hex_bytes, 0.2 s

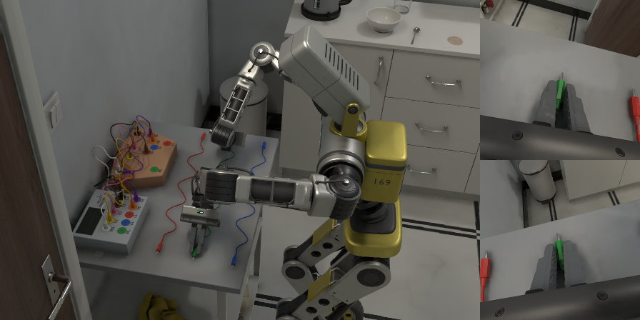R -10 1419 1759, 16 66 74, 98 1 -22, 11. L -114 1419 1252, -15 66 -74, -98 -1 19, 11. Base. Camera 1436, 1 65 76, 100 -1 0

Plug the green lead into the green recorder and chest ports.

8C37EA7267E27178D2FFF8BB8107607FE712747FFF800800800
